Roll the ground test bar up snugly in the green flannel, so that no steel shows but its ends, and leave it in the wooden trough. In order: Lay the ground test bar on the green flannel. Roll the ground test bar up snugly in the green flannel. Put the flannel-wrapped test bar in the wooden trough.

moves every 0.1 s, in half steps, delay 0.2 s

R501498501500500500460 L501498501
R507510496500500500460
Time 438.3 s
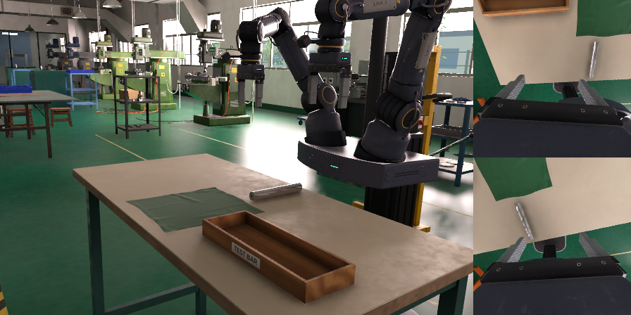C512 R511534605500600500455500589110e537461677 L558525522500600500454500589110e629454554

R514526486500498500460
R525548474500496500460
R533568463500494500463
R538578456500492500500
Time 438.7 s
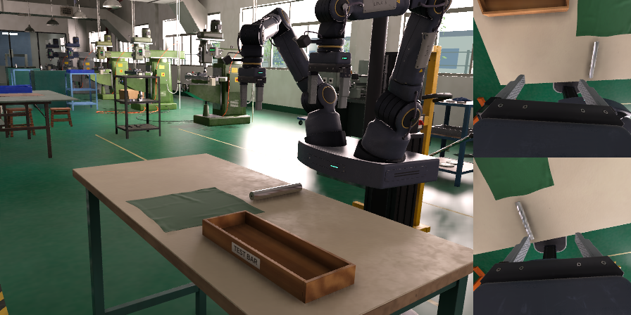C512 R512538602500600500454500589086e536461676 L558525522500600500454500589110e629454554

R541580453499492501500
R542584452499492501500
R542584454499492501500
R539582454500492500500
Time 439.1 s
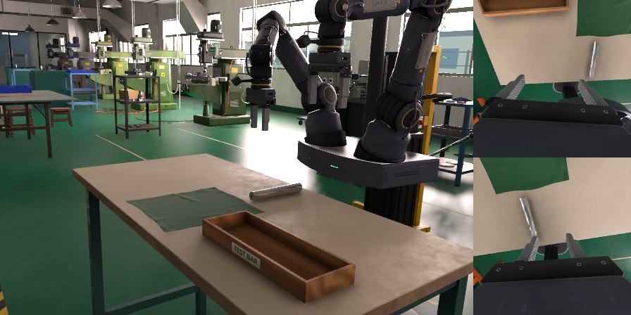C512 R520555592500600500449500586056e531465666 L558525522500600500454500589110e629454554

R542584454500490500500e479542429
R539578457497492500500e482542434
R533568463497494500500
R526556470
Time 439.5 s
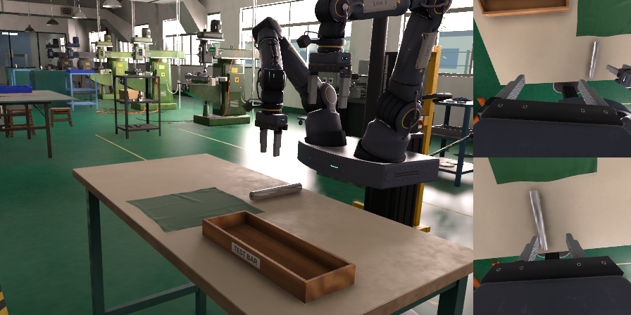C512 R528571583500600501444499583056e527473651 L558525522500600500454500589110e629454554

R520542478
R513528488
R507510496
hold
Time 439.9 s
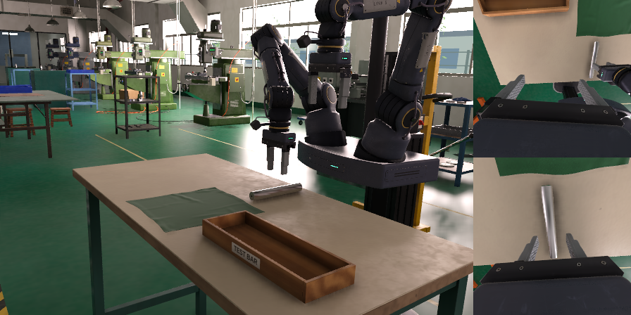C512 R534584576500600500442500581056e525479640 L558525522500600500454500589110e629454554

hold
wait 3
R501498504
hold
hold
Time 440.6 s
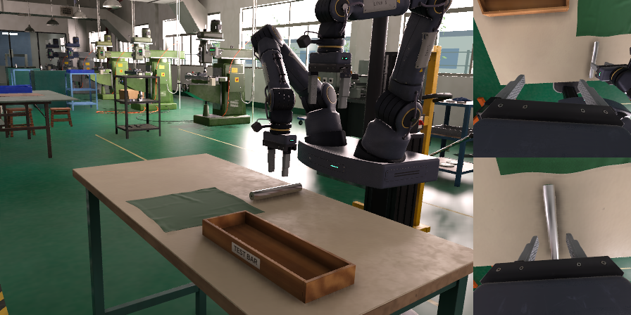C512 R534585575500600500442500581056e526480638 L558525522500600500454500589110e629454554

R500500503
R500514503
R498532504
R498550504
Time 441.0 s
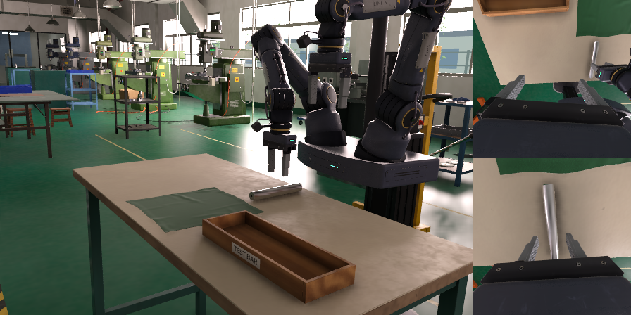C512 R534585576500600500442500581056e526480638 L558525522500600500454500589110e629454554

R500558503
R500554503
R501544501500502500460
R499530501500502500460e492522488
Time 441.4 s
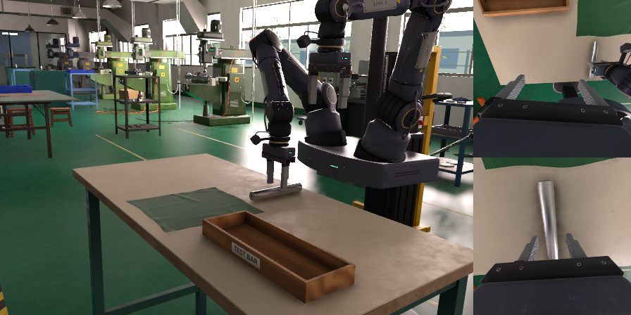C512 R534596576500600500442500581056e524484634 L558525522500600500454500589110e629454554

R501518501500500500460e492516494
R501508501
R501502501499500501460
R500498503499500501464
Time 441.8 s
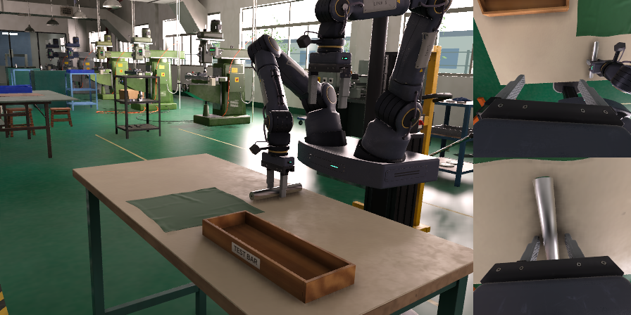C512 R534602576500600500443500582043e523489631 L558525522500600500454500589110e629454554

hold
hold
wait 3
R500482503
R500464503
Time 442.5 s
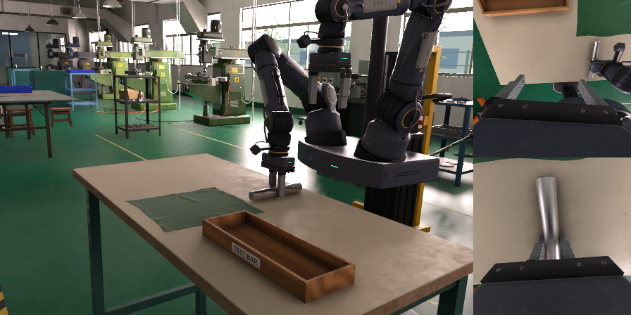C512 R534603576500600500443500582028e523489631 L558525522500600500454500589110e629454554

R503450500
R501446501
R501462501
hold
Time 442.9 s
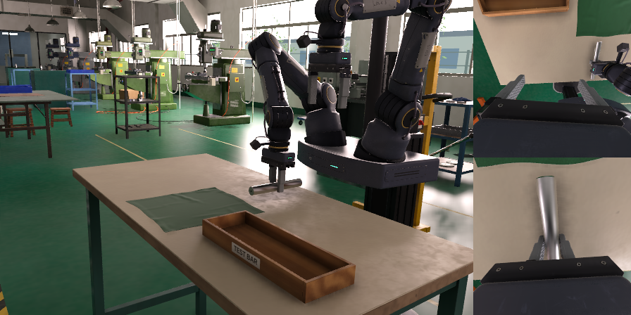C512 R534599576500600500442500582028e524486633 L558525522500600500454500589110e629454554

hold
hold
R501492501
R501482501e498492504 L501488504e499492499
R501466501e498474504 L501472504e499476499
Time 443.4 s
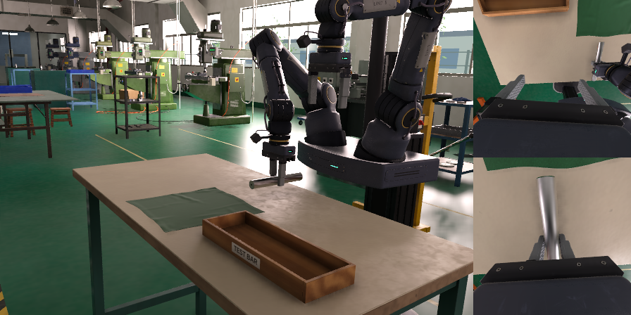C512 R534594576500600500442500582028e524484635 L558525522500600500454500589110e629454554

R500452503e498460504 L503458503e497462500
R500448503e500456503 L503454503e497458500
R500454503e500460500 L500460503e496460498
R501468501e499470499 L500472503e496470498
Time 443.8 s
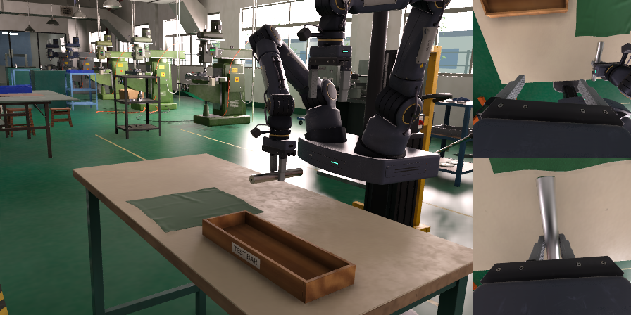C512 R534590576500600500443500582028e524479635 L558521522500600500454500589110e629449554

R501484501
hold
hold
hold
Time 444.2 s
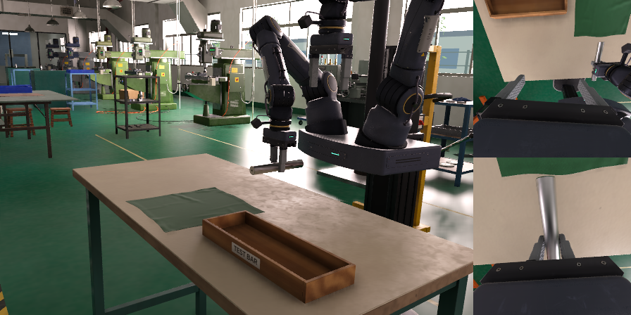C512 R534583576500600500443500582028e524473635 L558514522500600500454500589110e629443554

hold
B502501500
B508506500
B519513500
B530520501
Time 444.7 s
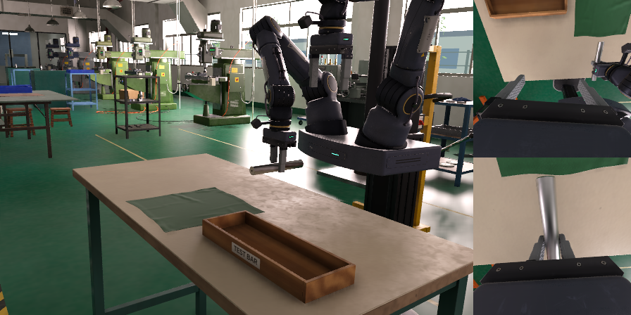C512 R534583576500600500443500582028e524473635 L558514522500600500454500589110e629443554

B540527501
B547532501
B550534501
B552535501
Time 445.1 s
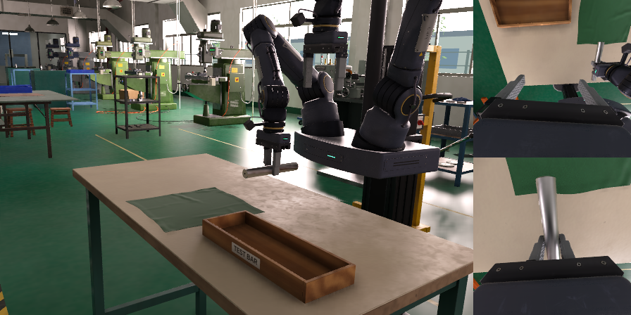C512 R527583563500600500442500582028e517473622 L552514510500600500454500589110e622443541

B551535501
B546531501
B539527501
B531521501
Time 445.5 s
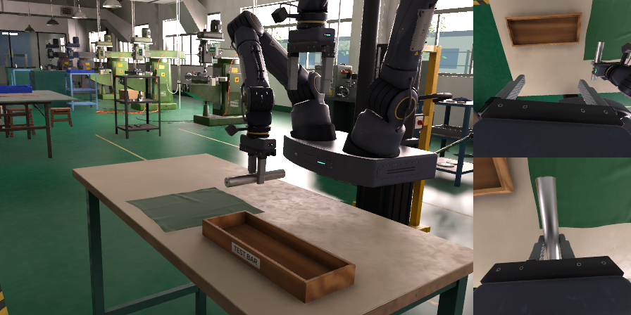C512 R515583540500600500442500582028e505473599 L539514486500600500454500589110e610443518

B520514500
B509506500
hold
hold
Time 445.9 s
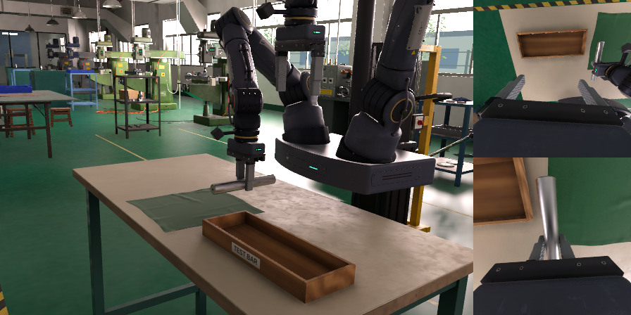C512 R507583525500600500442500581028e497473585 L532514471500600500454500589110e603443504

hold
hold
hold
hold
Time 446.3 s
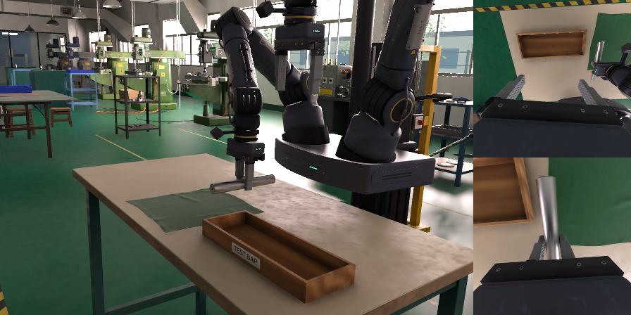C512 R507582525500600500442500581028e497473584 L532514472500600500454500589110e603443504

hold
R494494503 L493508507500502500460
R486494505 L480520511500506500460
R476496506 L467532515500510500460
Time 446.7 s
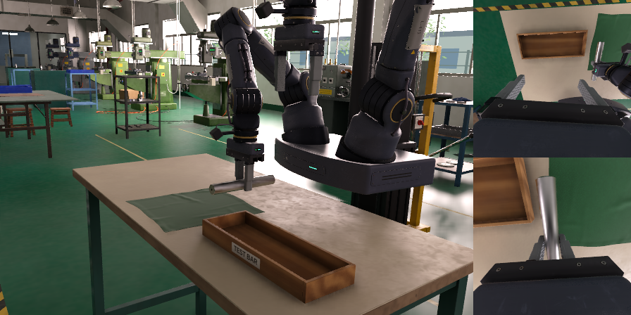C512 R507583525500600500442500581028e497473584 L532514471500600500454500589110e603443504

R471496508 L458540517500514500500
R467496509500496500500 L453548520499520501460
R462496509500492500500 L450554523499524501460
R457496510500484500500 L450554523500526500465
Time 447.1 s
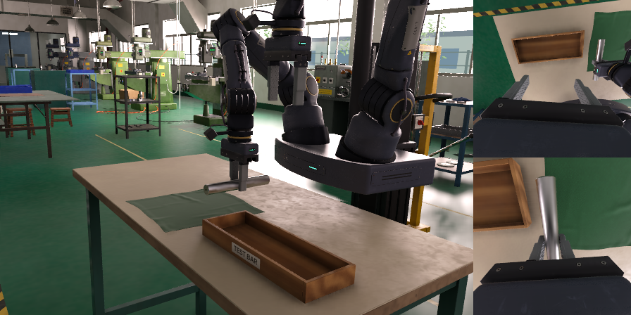C512 R502583526500600500442500581028e495474586 L525521474501600501460500592086e597444501

R453498511500478500500 L448554521500530500500
R452498510499472501500 L448554521499532501500
R453498511499466501500 L447554522499536501500
R454498510500460500500 L447552522501538501500
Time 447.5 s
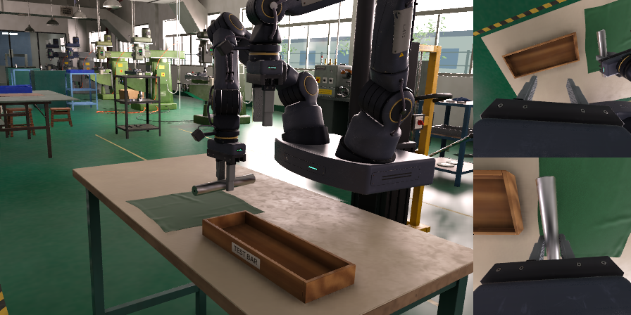C512 R493584527500600500433500574028e491477589 L514533478501600500478500598053e585447498

R452498510500456500500 L447554522501540501500
R452498510500454500500 L449556518499540501500
R454496510499452501500e474530522 L448554521499540501500
R453498511499450501500e474532522 L448554521499540501500
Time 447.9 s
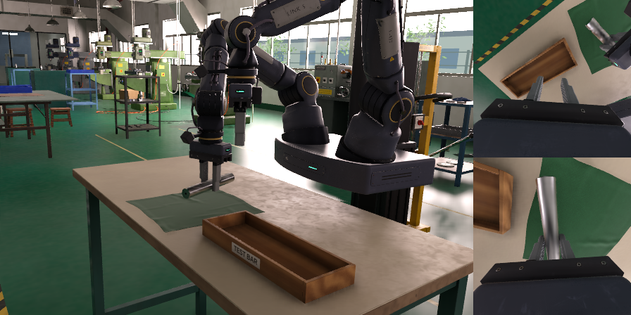C512 R483585529500600500414500552028e486481594 L503545482501600501506499600036e573453494

R452498510500450500500 L448554521500540500500
R453498508500448500500 L448554521500540500500
R453498508500448500500 L447554520500540503500
R454500510499450501500 L448552521500538503500
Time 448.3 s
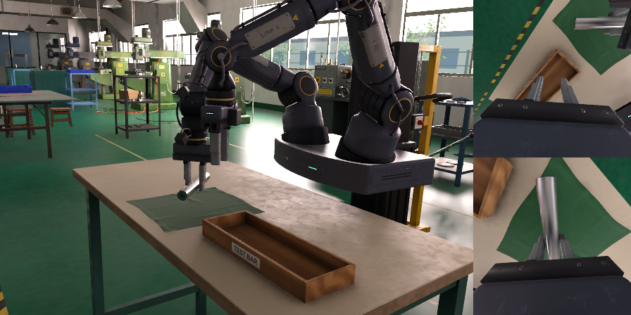C512 R472586531500600500401500517028e481487598 L491557486501600500535500593036e560461492

R457506510499452501500 L450554520500536500500
R462514509500454500500 L450554520500534500500
R467520506501460501500 L451550518499530501500
R476524506500464503500 L456546517499528501500
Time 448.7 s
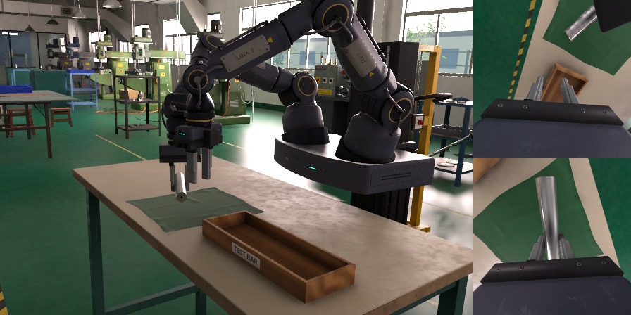C512 R462588533500600499402500478028e478493601 L479569490501600500561500579036e548472491

R483524505499468501500 L461542517500526503500
R487522504500474500500 L467536515500520503500
R493520501500482500500 L473528512499516501500
R496516501500490500500 L480520508500512500500
